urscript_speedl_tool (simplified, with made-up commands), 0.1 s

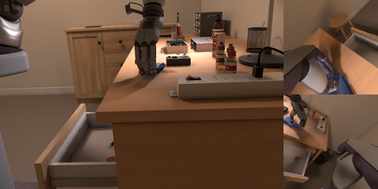R -337 -18 571, 0 100 0, 93 0 -36, 106, tips 16 -12 136, 28 115 137, 6 116 138, -18 116 134. L 6 168 747, 4 99 16, 26 -16 95, 24, tips 16 -32 137, 24 -72 138, 5 -73 138, -14 -71 134. Camera 942, -2 32 95, 100 5 0

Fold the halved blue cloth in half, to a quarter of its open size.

right: speedl(in_tool([0.000, 0.000, 0.000, 0.00, 0.00, 0.00]), a=5)
right: rq_move(0)
right: set_thumb([0.000, 0.000, 0.000])
right: set_index([0.000, 0.000, 0.000])
right: set_middle([0.000, 0.000, 0.000])
right: set_ring([0.000, 0.000, 0.000])
left: speedl(in_tool([0.004, 0.016, -0.015, 0.39, -0.01, 0.00]), a=5)
left: rq_move(217)
left: set_thumb([0.002, -0.011, 0.002])
left: set_index([0.000, 0.000, 0.000])
left: set_middle([0.000, 0.012, 0.000])
left: set_ring([0.003, 0.031, 0.000])
